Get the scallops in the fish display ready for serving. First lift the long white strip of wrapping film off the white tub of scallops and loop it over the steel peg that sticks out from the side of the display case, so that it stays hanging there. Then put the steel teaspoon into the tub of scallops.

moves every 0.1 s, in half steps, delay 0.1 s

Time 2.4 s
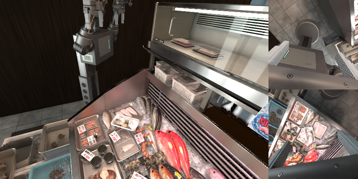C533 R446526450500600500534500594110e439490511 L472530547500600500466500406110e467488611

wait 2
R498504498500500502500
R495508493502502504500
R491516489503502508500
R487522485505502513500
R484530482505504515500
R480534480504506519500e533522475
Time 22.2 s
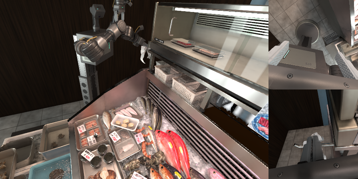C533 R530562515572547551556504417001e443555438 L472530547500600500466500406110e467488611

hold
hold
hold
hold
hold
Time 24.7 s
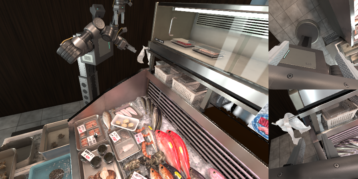C533 R505567483584551520521505402039e413556427 L472530547500600500466500406110e467488611

R474582399497540506500
R474580401497540506500
R469584404499540508500
R465586410499538508500
R456588413501538508500
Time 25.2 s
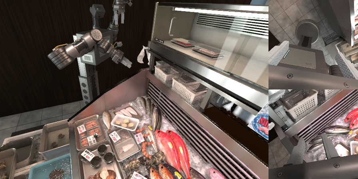C533 R499587459583555491487504401039e401565424 L472530547500600500466500406110e467488611

R452590421503538508500
R445592426505536509500
R441594432505536511500
R436594437507534511500
R431596445507534511500
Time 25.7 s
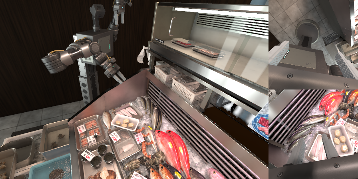C533 R487609440572562469457504410039e390572424 L472530547500600500466500406110e467488612

R426596452509532511500
R424596458511530511500
R421594462511530509500
R419596464511530509500
R419596464511528511500
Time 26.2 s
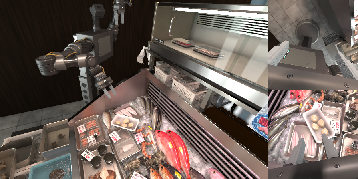C533 R469632428557570457435506424039e378576425 L472530547500600500466500406110e467488611

R421596464513528511500
R421594466513528511500
R421594468513528509500
R423590468511528509500
R429584471509526509500
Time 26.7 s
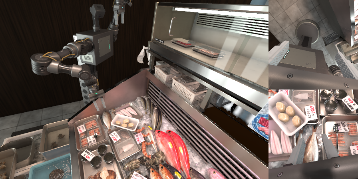C533 R450655419539579453418507443039e369576428 L472530547500600500466500406110e467488611

R444566476507520507500
R459546484506514505500
R477524492504508502500
hold
hold
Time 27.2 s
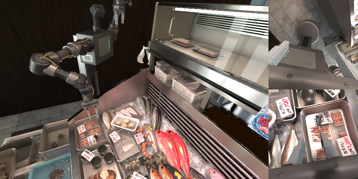C533 R438670414528584453410505457039e367577428 L472530547500600500466500406110e467488611

R502500502
hold
R500508496500500500494
R499522488
R498544478502502498500
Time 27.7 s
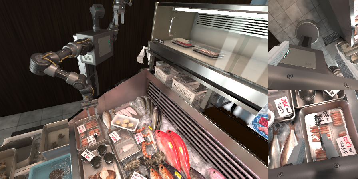C533 R438670414528584453410505457039e367577428 L472530547500600500466500406110e467488611

R499562470503502494494
R499572468503502494494
R499574474503502494496
R500568484
R499552494
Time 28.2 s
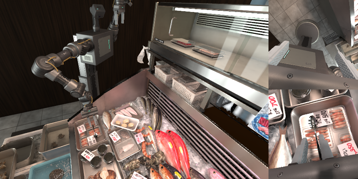C533 R437685407529584454409509459026e371581427 L472530547500600500466500406110e467488611

R500534500
hold
R500504502
hold
hold
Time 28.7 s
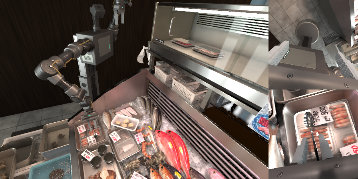C533 R437693407530584454409510459026e374585427 L472530547500600500466500406110e467488611

R500502500
R500504500
R500508500
R500510500
R500510500
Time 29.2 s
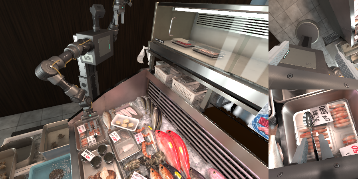C533 R437693406530584454409510459026e374586427 L472530547500600500466500406110e467488611

R500508502
R500508502
R500498500
R500498500
hold
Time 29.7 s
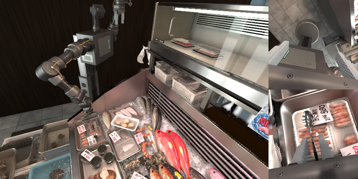C533 R437695407530584454409510459026e375586427 L472530548500600500466500406110e467488611

hold
hold
hold
R500498502
hold
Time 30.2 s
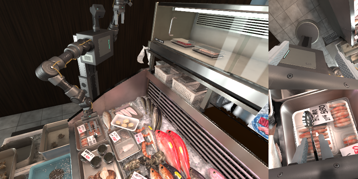C533 R437695406530584454409510459026e375586427 L472530547500600500466500406110e467488611

hold
hold
R500498500500500500474
hold
hold
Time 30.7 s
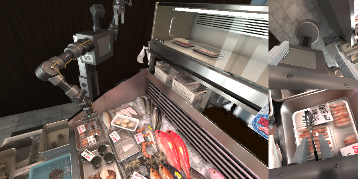C533 R437694407530584454409510459026e375586427 L472530547500600500466500406110e467488611

hold
hold
hold
R500488502
R500466502
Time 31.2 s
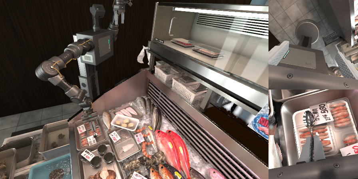C533 R437694406530584454409510459005e375586427 L472530547500600500466500406110e467488611

R504436500500496500500
R510412499500490498500
R518394500500484498500
R526384501502480498500
R540384500502476498500
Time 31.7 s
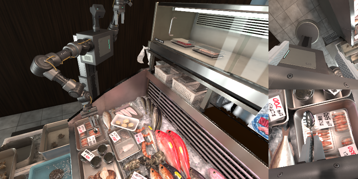C533 R439679407533584456412510454005e367578428 L472530547500600500466500406110e467488611

R560394498502472496500
R583416496502470496500
R605444493502470496500
R622470490502472496500
R628488491502474496500
